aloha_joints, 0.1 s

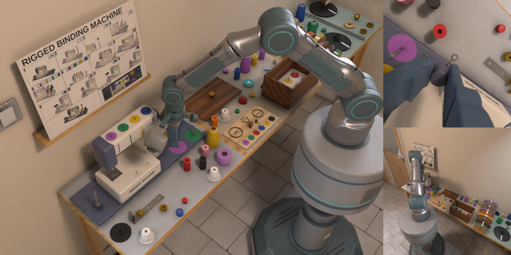R joints -60 44 88 4 47 20, 335 546 168, -3 4 -100, -61 79 5, 20. Torso joints 188. Base. Camera -546 1018 1341, 57 -36 -74, -53 -85 0
[-1.043, 0.768, 1.531, 0.062, 0.817, 0.342, 0.22, 0.188, 0.000, 0.000, 0.000]

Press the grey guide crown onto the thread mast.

[-0.984, 0.697, 1.498, 0.047, 0.931, 0.252, 0.10, 0.188, 0.000, 0.000, 0.000]
